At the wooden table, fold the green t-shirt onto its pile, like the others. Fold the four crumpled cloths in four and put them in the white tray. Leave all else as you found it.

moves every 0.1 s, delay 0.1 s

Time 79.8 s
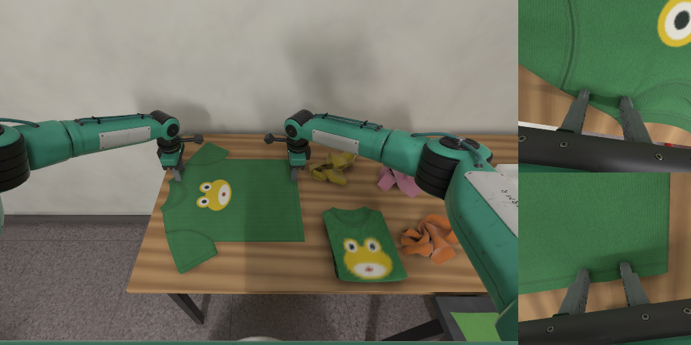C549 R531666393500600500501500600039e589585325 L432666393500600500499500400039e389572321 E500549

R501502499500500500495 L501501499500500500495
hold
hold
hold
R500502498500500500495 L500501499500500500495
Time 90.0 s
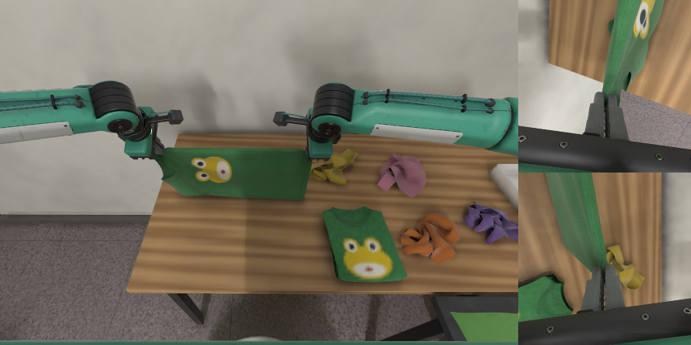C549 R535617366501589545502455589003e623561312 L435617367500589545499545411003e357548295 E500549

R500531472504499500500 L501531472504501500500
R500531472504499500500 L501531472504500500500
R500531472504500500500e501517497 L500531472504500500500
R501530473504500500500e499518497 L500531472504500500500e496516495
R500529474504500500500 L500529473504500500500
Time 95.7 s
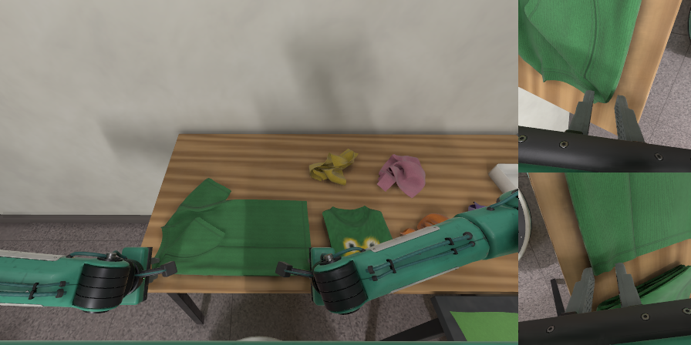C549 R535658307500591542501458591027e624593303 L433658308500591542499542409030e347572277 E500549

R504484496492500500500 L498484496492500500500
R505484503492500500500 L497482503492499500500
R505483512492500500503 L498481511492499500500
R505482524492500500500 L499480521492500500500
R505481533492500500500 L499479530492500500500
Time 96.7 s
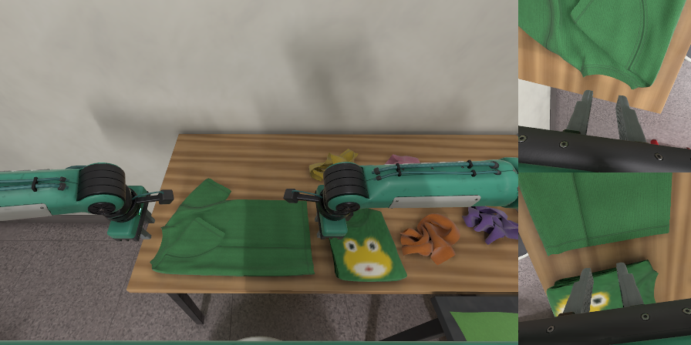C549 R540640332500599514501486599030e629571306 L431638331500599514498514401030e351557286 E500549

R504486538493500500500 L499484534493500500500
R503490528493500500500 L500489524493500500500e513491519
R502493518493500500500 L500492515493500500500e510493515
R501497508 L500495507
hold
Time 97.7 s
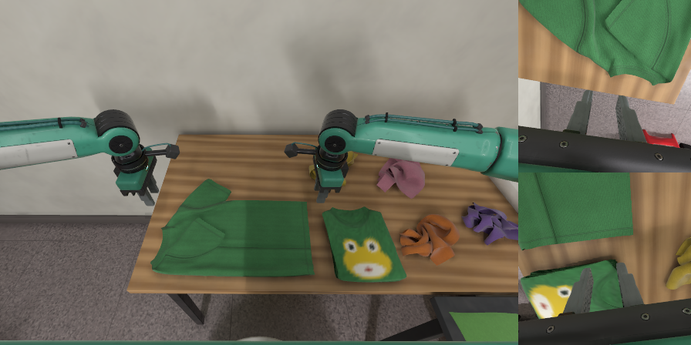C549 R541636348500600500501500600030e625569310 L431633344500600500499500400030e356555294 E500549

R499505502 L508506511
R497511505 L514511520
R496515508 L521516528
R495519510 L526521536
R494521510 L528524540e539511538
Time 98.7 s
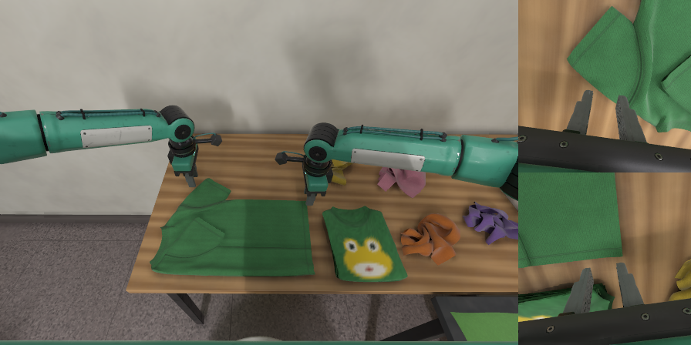C549 R537652357500600500501500600030e616577314 L453652375500600499499499400030e387565321 E500549

R497518504 L512518516
R498515501 L506515508
R499512499 L502512502
R500510500 L500511500
R500510500 L500510500
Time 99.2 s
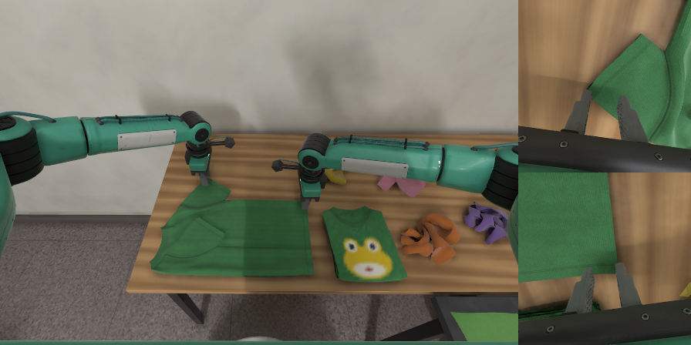C549 R535661359500600500501500600027e613582315 L457661381499600499498499400033e394571323 E500549

R500510499 L501509499
R501508499 L500508499
R500506499 L500507499
R500505499 L499506499
R500503499 L500503499501500500497
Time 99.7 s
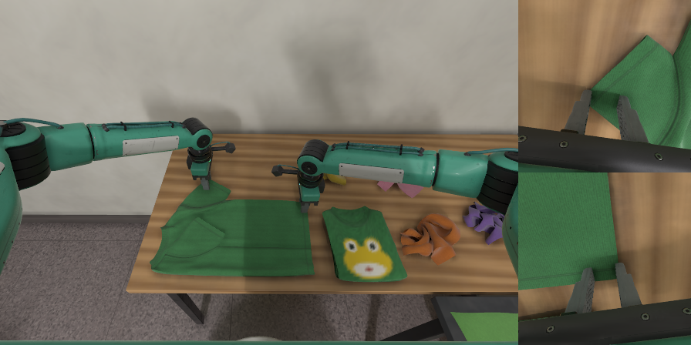C549 R536666359500600500501500600027e613584315 L458666382499600500498500400033e395574324 E500549

R500502499 L500501499500500500509e503499501
hold
L499501499500500500500
hold
hold
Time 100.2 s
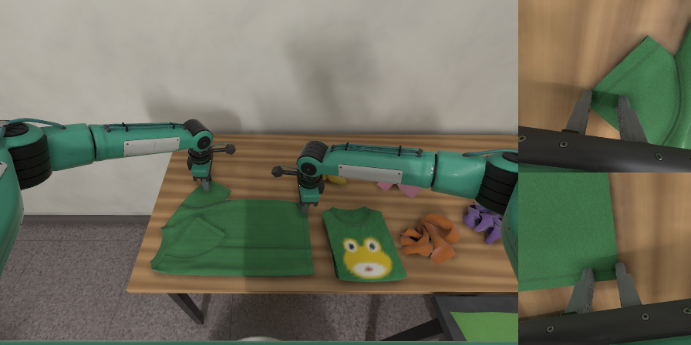C549 R536666359500600500501500600027e612584315 L458666382500600500498500400032e395573324 E500549

R500502498500500500495 L500501499500500500494
R500502497500500500490 L500501499500500500490
R500502497
R500502497500500501495 L499501499500500500492
R500502496
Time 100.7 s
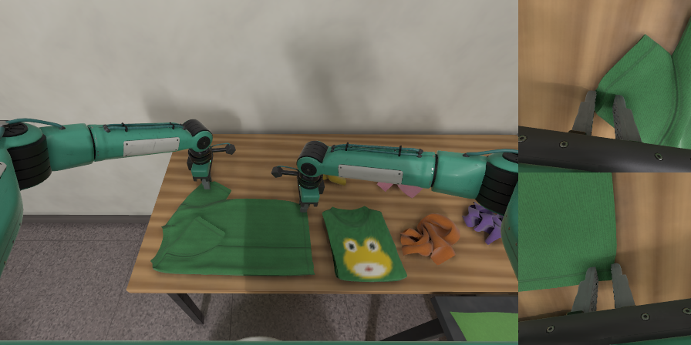C549 R536666359500600500501500600014e613584315 L458666382500600500498500400015e395573324 E500549

R500502496500500500496 L499501499500499500496
R500502496
R500502496500500500497 L499501498500500500496
R500502496
R501502496500500500495 L499501499500500501495
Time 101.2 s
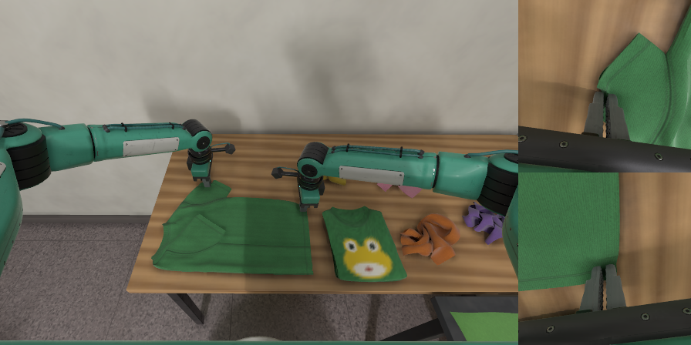C549 R535666357500600500501500600005e613584314 L458666382500600501499501400004e395573324 E500549

R501502496
R501502496
hold
hold
R500502498
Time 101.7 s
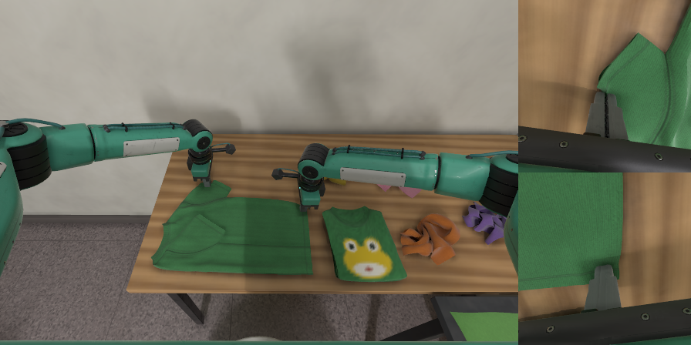C549 R535666357500600500501500600000e614584314 L458666382500600500499500400002e395573324 E500549

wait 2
R500499498
R500495498
R500491499
R500490500500501500513e499493503
R500493501
R500496501500500500519
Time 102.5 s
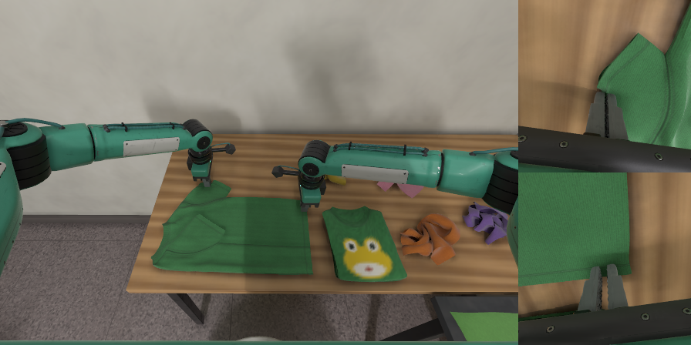C549 R536663357500600500502500600013e614582314 L458666382500600500499500400002e395573324 E500549

R500498501
R500498502500500500513
hold
R500499501
hold
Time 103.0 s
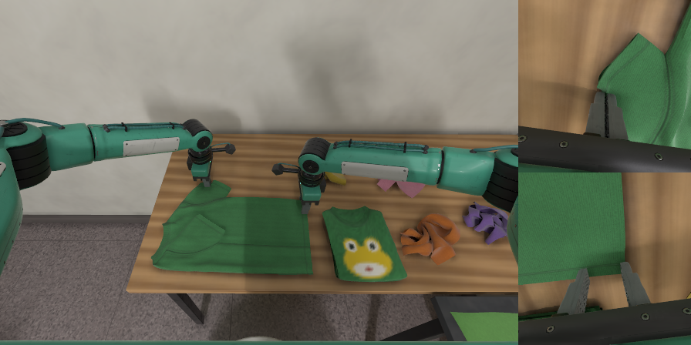C549 R536662358500600500502500600040e614581315 L458666382500600500499500400002e395573324 E500549

hold
hold
R499501499
R498503500
R498506500
R498507500
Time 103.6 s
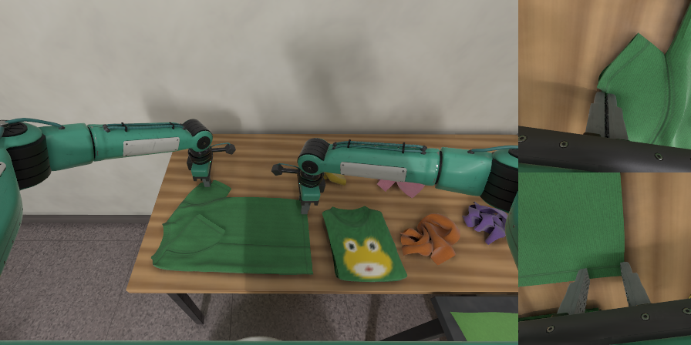C549 R535664358500600500502500600040e613582315 L458666382500600500499500400002e395573324 E500549

R499507499
R499507499
hold
R500502499
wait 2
R500502499500500500494
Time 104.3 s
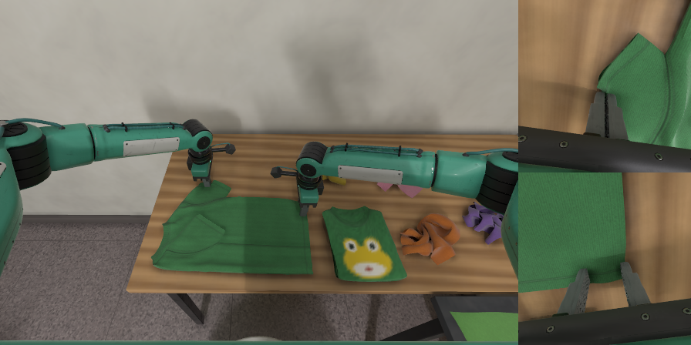C549 R535666358500600500502500600040e613584315 L458666382500600501499501400002e395573324 E500549

hold
hold
hold
R500502499500500500495
hold
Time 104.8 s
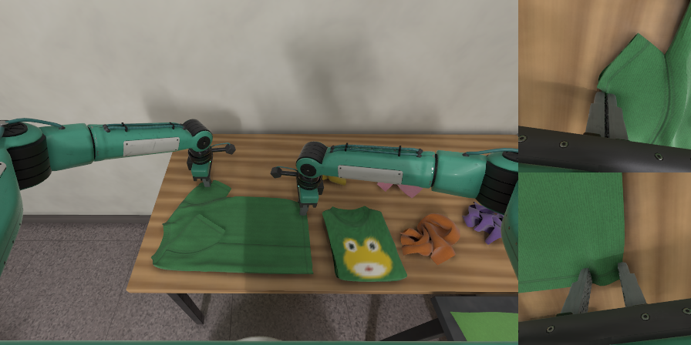C549 R535666358500600500502500600030e612584315 L458666382500600501499501400002e395573324 E500549

hold
hold
R500502499500500500495
hold
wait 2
R500502499500500500494
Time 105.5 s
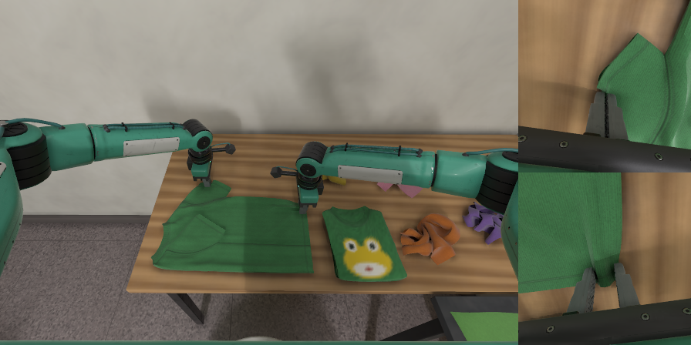C549 R535666358500600500502500600025e612584315 L458666382500600501499501400002e395573324 E500549

hold
hold
hold
R500502499500500500495
hold
hold
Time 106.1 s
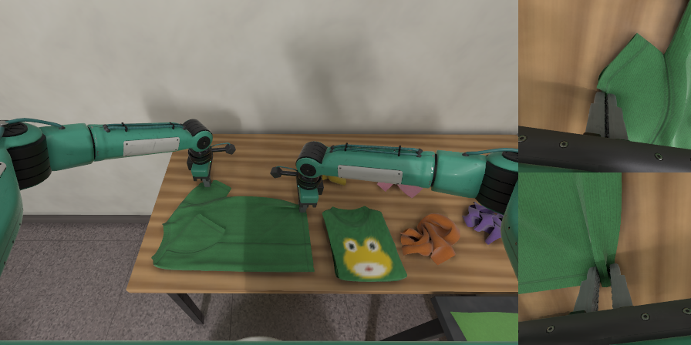C549 R535666358500600500502500600015e612584315 L458666382500600501499501400002e395573324 E500549

hold
R500502499500500500495
hold
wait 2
R500503499500500500497
hold
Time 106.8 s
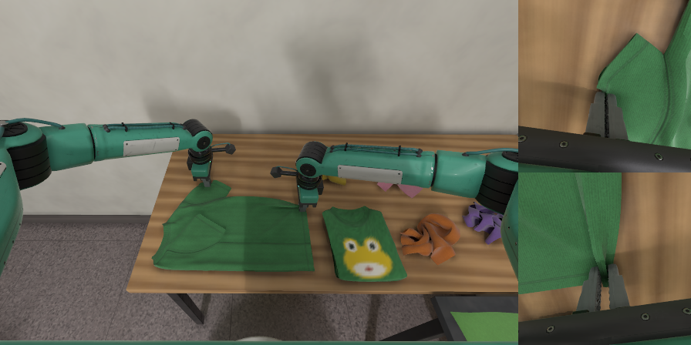C549 R535666358500600500502500600006e612584315 L458666382500600501499501400002e395573324 E500549

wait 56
R500501499 L499497497
R500498498 L499491495
R500495497 L500483494
R500491497 L501477492
R501489497 L500475489
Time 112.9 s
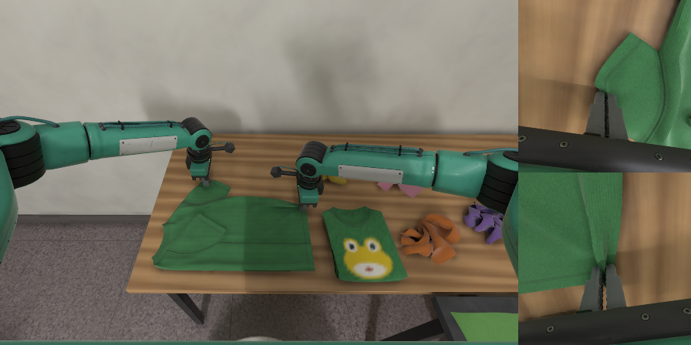C549 R535665357500600500502500600005e613583314 L458661380499600501499501400002e392570323 E500549

R501489496501500500495 L500475488e490486496
R500491496503500500500 L500477486502500499500e491485497
R499492496505500500500 L500478484504500500500e486486493
R499492495507500500500 L500478480505500500500e485486492
R500493494507499500500 L500478477505500500500e483488490
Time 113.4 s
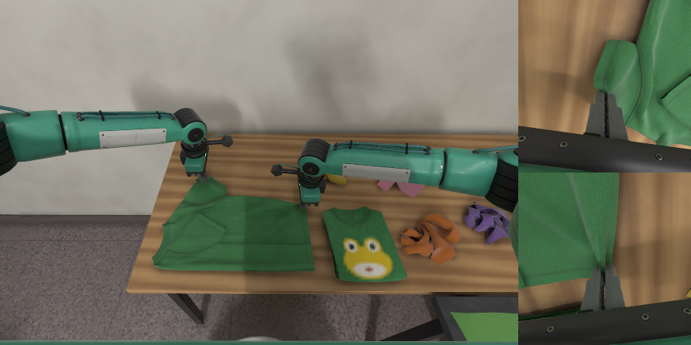C549 R535660356500600505502495600003e616581314 L457649373500600505499505400002e385562319 E500549

R500493494507500500500 L499479475506500500500e484488490
R500494494507500500500 L499482474506500500500
R500496494508500500500 L500487473505500500500
R500497494508500500500 L500491473505500500500
R500499494508500500500 L499496472507500500500
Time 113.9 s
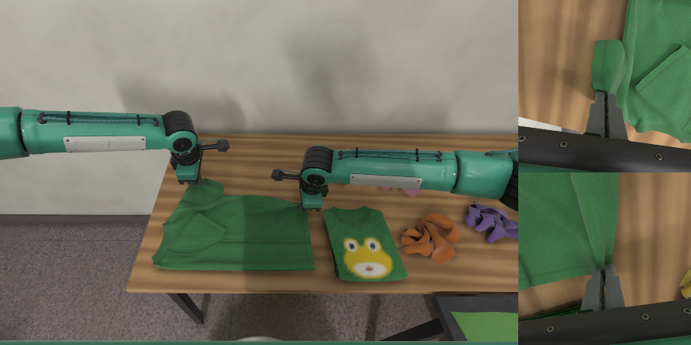C549 R535657353500598518502482598003e619580312 L457640360500599515499515401002e376557314 E500549

R500499493509500500500e503500497 L499500472508500500500
R500500493510500500500 L500504470509500500500
R500500493510500500500 L500505470509500500500
R500501492510500500500 L500507470509500500500
R499500493510500500500 L499508471509500500500
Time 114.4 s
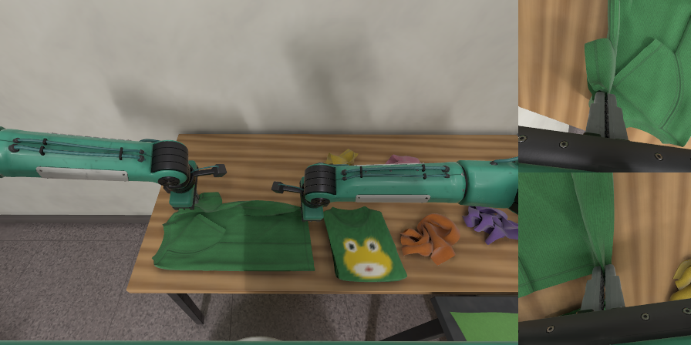C549 R534658350500594534502466594003e621582310 L456642346500595530499530405002e370560309 E500549

R500500494510500500500 L499509473509500500500
R500500494509500500500 L500510476508500501500
R500501494508500500500 L500512478507500501500
R500502495507500500500 L500515480507501500500e502515499
R500503495507500500500 L500518481506501500500
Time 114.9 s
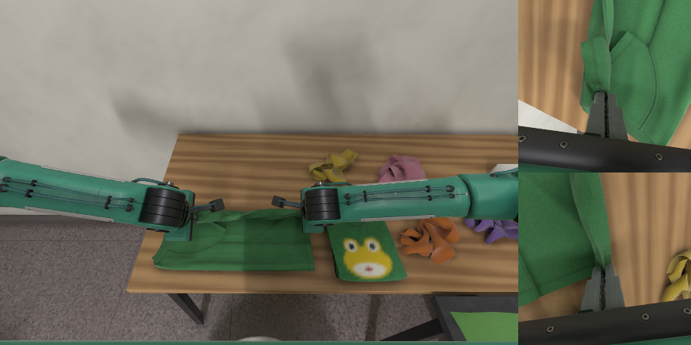C549 R534658347501587549502451587003e622586308 L456647333500590544499544410002e369568307 E500549

R500504495506500499500 L500520482506500500500
R500504495506500500500 L500520483506500500500
R500504496506500500500 L500518485507500500500
R500503496507500500500 L500514489506500500500
R500501497506500500500e499503500 L500510493506500500500
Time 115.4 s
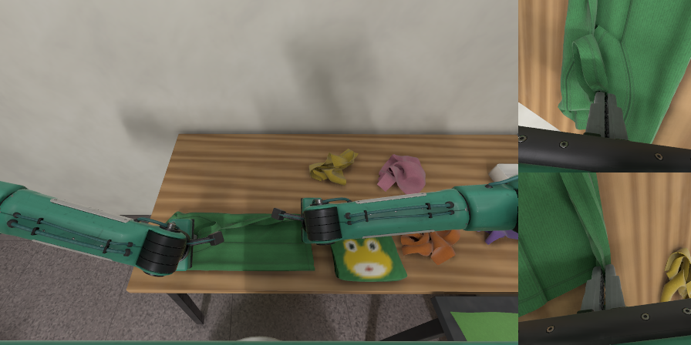C549 R534660346501582558501442581003e622590306 L456657325500584554499554416002e370578306 E500549

R500500498504500500500 L500505496
hold
hold
hold
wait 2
R501499499500500500510 L500499499500500500510
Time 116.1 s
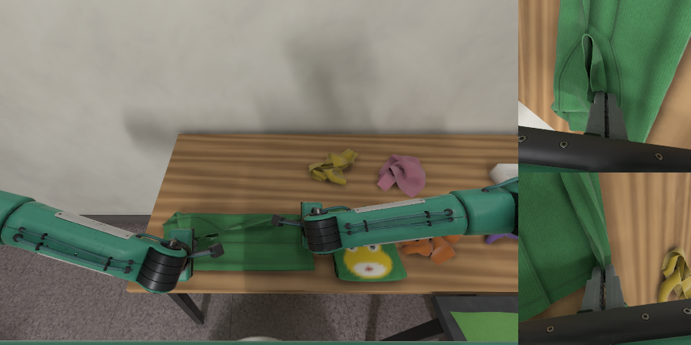C549 R534661345501579562501438579003e622590306 L456659324500582557499557418002e370580306 E500549

R501499498500500500519 L500499498500500500520
R500499497 L501499496
R500499496 L501499495
R500498494499500500500 L500499493499500500500
R500498492498500500500 L500499491497500500500
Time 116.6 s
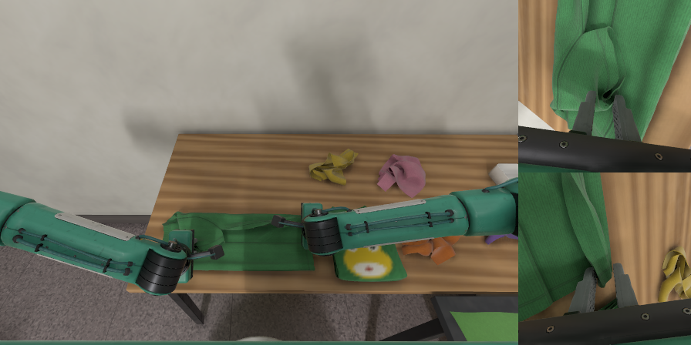C549 R534660344501579561501439579022e622590306 L456659322500582557499557418022e370581305 E500549

R500498490498500500500 L500498488496500500500
R500498488498500500503 L500497486496500500503e499496501
R500497487498500500500 L499496486496500500500
R500497486497500500500 L500495486496500500500
R500497486497500500500 L500495489496500500500
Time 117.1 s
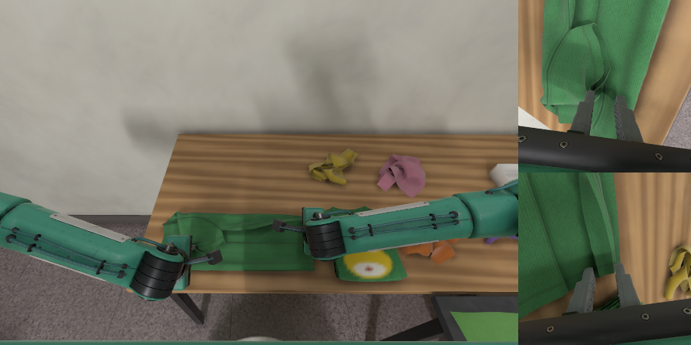C549 R534659338501582558501442582025e623590305 L455658316501586551499551414025e370580305 E500549

R500496487497500500503 L499495492495501500503
R501493488494504501500 L496492497493503501500
R503489488489508502500 L494489501490506502503
R505484488487509503500 L490484504489507502500
R507479488487509503505e507485500 L486480506489507502500
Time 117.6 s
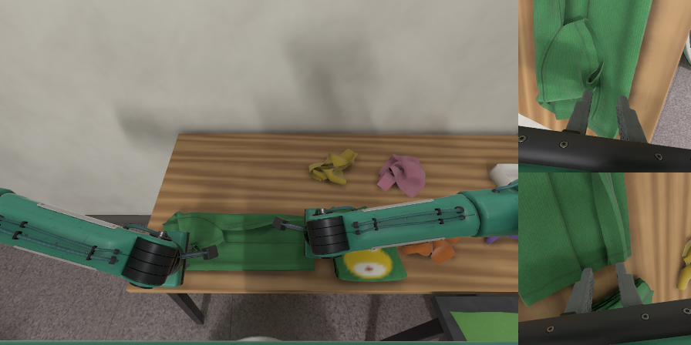C549 R535655332503589545510455589028e624588305 L453653315502593538491538408031e365571303 E500549

R509475488487510503500e509481500 L483477507489507502500
R509473488486510503500e509483498 L482475508489508502504
R509473489486510503500e510486496 L482474508489508502500
R510474490486510503504e510484496 L482474508489507502500
R509476491487510503500e509486496 L483477507489507502500
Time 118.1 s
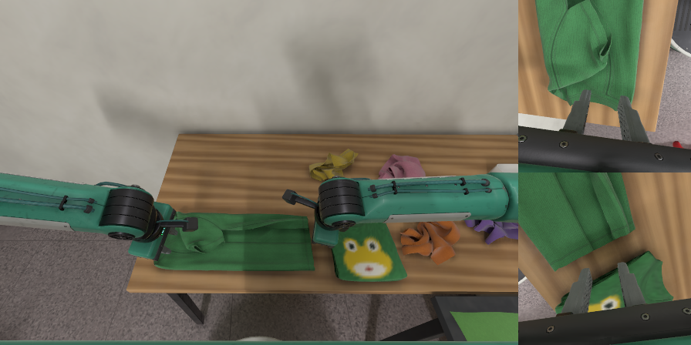C549 R540642326503598522529478593037e630579304 L444641320502598518477518404035e357555295 E500549

R508479492487510503500 L485480506489508502505
R506484494486509503500 L489486505489508502500
R504489496487509502500 L493490503489507502500
R502494498492506502500 L497495501493504501500
R500498499497502501503
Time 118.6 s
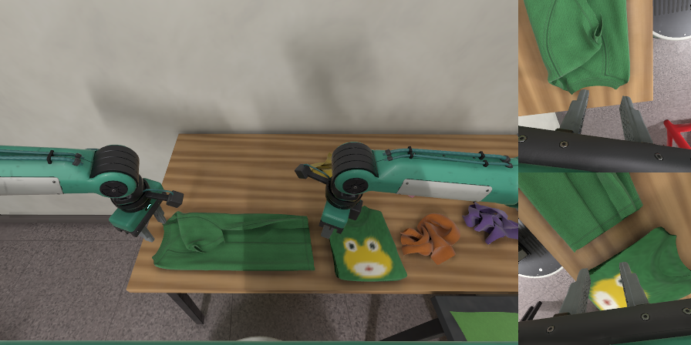C549 R542635323500600500543500590037e632576301 L438634322500600500465500406040e356549292 E500549

R500499498 L500499498
L500499498500500500500
hold
hold
hold
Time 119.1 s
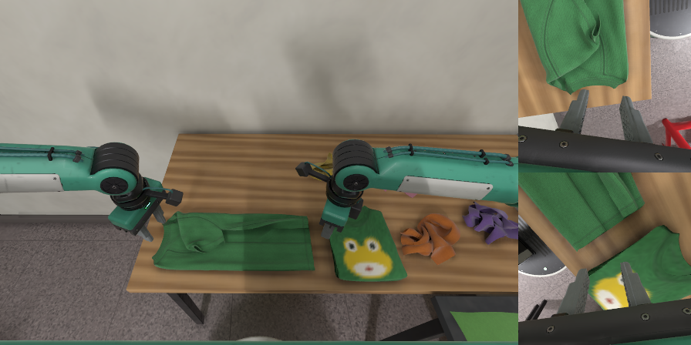C549 R542634323500600500543500590040e632576302 L438634322500600500465500406040e356549292 E500549

hold
hold
L500500499
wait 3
R497501500500497500500 L503501499500497500500e504499505
R493502502500494500497 L506504499500494500497e507499509
R486504504500493500500 L511508499500492500500
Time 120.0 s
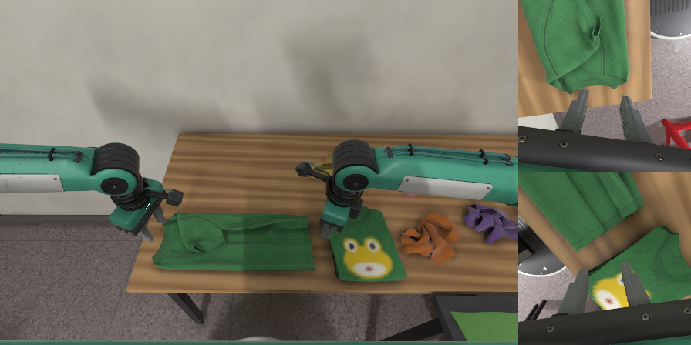C549 R541635324500600500541500591040e631576303 L439635322500600500467500405038e357549294 E500549

R480505506501493500500 L515511499500492500500
R473507507500492500500 L519515499501492500500
R469509509500492500500 L521517499501492500500
R466511510500492500500 L522519499500492500500
R464512511501493500496 L521519499500492500496
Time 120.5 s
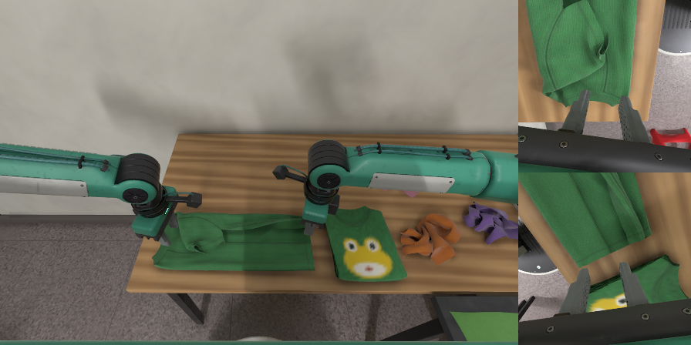C549 R529639328500600499528500596037e618580313 L448642322500600500482500402037e365554304 E500549

R462512511501493500500e462507521 L520519499500492500500
R461513511500493501495e462506519 L517518499500492500500
R461513511500492501500 L513517499500493500500
R463514510500492500500 L509516499501493500500
R466514510501493500500 L504515499e508508506
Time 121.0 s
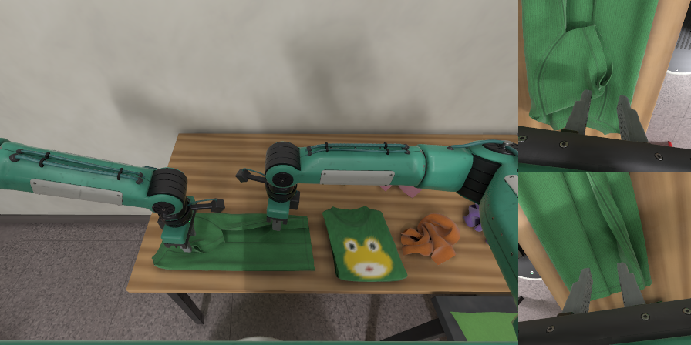C549 R509646334500600499515501599032e598584322 L457652322500600500496500400033e373561311 E500549

R470514509501493501500 L501514498
R476513507501493501500 L500513498
R481512505500493500497 L501512499
R486513503500495500500 L501509500
R489514502 L501507499500500500488
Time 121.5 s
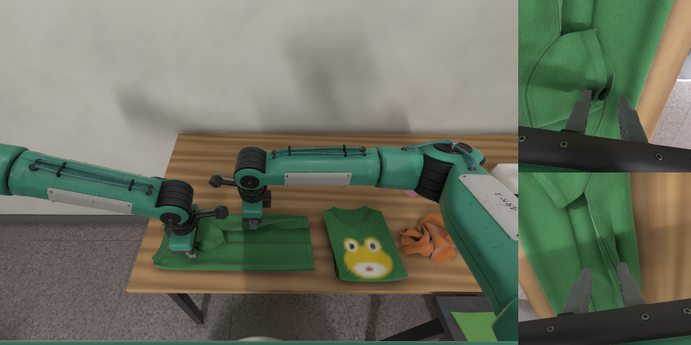C549 R495653339501600499502501600029e585588325 L457660322500600500498500400033e375564313 E500549

R491514501
R492514502 L501500499500500500483
R494513501
R497511500 L500499499500500500495
R500507499 L500499499500500500495
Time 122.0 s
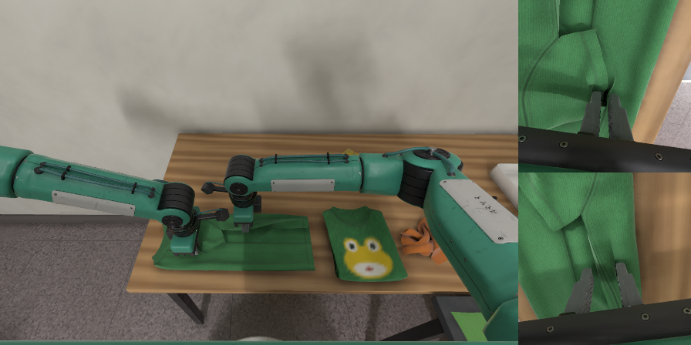C549 R491661340501600499501501600029e581592325 L457661321500600500498500400003e375565313 E500549

R503505499
R508502499
R512500497 L501500499501500500500
R519499496 L501499497505500500500
R525500494e523496495 L500499494509500500500
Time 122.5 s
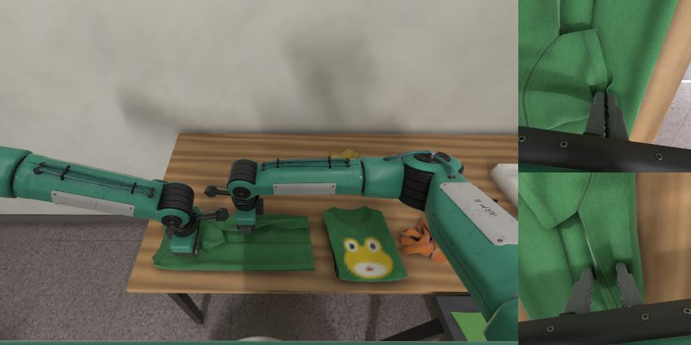C549 R494663339500600500501500600029e585593323 L457661321500600501498501400003e375565312 E500549

R529500493e527495494 L499498491512500500500
R530499493 L498498489512500500500
R530499493 L498498487512500501500
R528499493 L498498487512500501500
R527500492 L499499489512500500500
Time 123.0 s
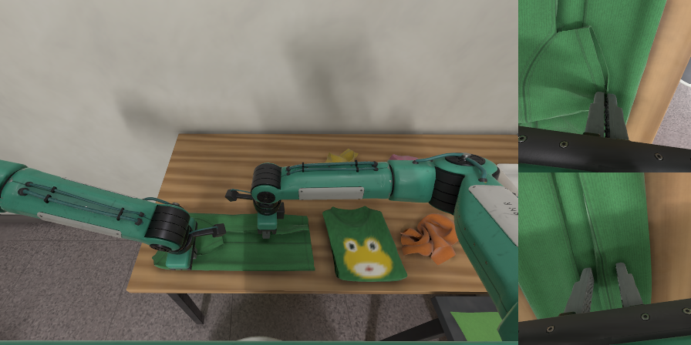C549 R509663336500600500501500600029e600591319 L456661317500598522498522402003e372569310 E500549

R525500492 L499499491511500500508
R525499493500500500500 L500499494508500500500
R524499493 L500499496503500500513
R524500492
R524500492 L500499497500500500504
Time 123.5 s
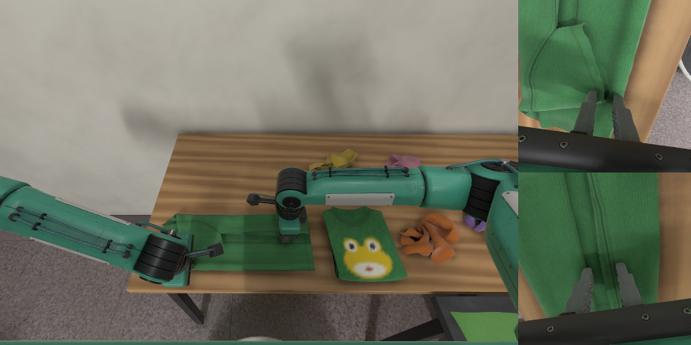C549 R521663333500600500501500600029e611590314 L456661314500594534499534406021e371573309 E500549

R523499492e520494490 L500497497498502501500
R521499491e517493491 L499493496496504501504
R518499491 L499488496495504501500
R516498491500500500504 L498485495495504501503
R514493490 L497483494496505501500e498480500
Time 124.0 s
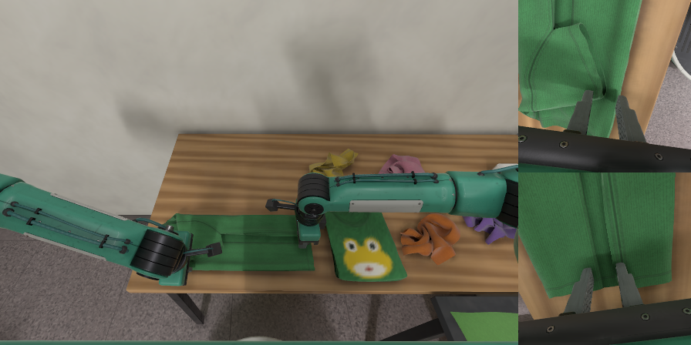C549 R532663329500600500501500600030e621587308 L455657312501596529494529404032e370568308 E500549

R513485489500500500503 L497481494496505501504e497479499
R512476489 L497481495495505502500e496482498
R510471489500500500503 L498483496495504502503e496485498
R507474490 L498487497495504501500e497486498
R505480493 L499491497495504501500
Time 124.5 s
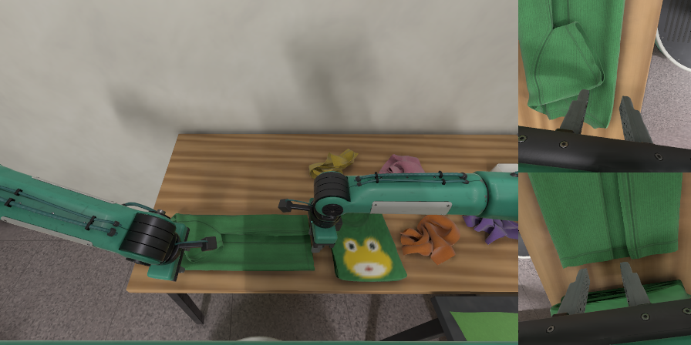C549 R538654323500600500501500600040e628581304 L454649310500598521485521403039e368560307 E500549

R503490496 L499496498
L500498500499501500500
hold
L500499499
hold
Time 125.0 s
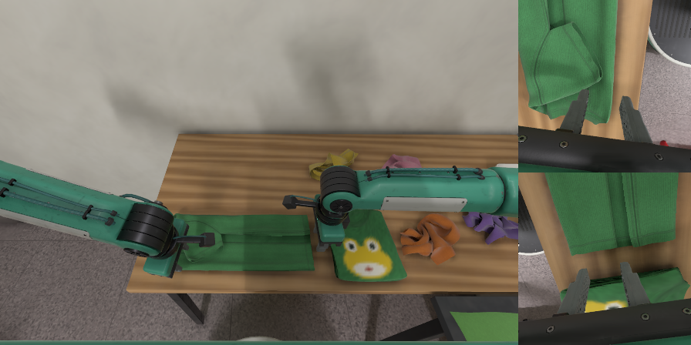C549 R539650322500600500501500600040e629580304 L453647310500599517482517403039e368558307 E500549

R499500498500500503500 L503498502498499501500
R498500497501500507500 L507497506496497502500
R498501495501501509500 L514495512494496502500
R498502494501501510500 L520493516494496502500
R497502492501500510500 L526492521494496501500
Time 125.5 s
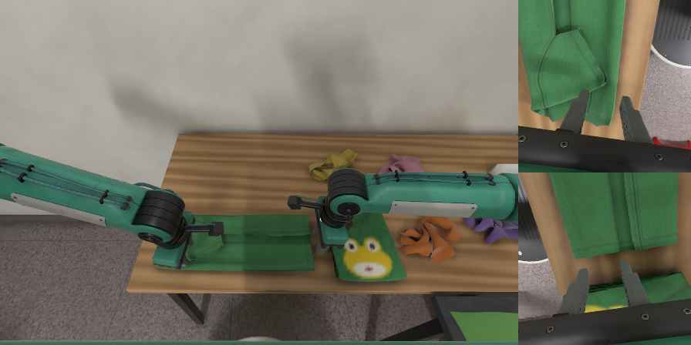C549 R538651321489599501502499600040e633581299 L458646314497599510486509401039e375556313 E500549

R496502491501500509500 L530491524494496501500
R494503490501500509500 L534490527494496502500e537492525
R494503490501500509500 L537489529495497502497
R495504489501500509500 L539489529495497501500
R495504489501501509497 L540490528494496501500
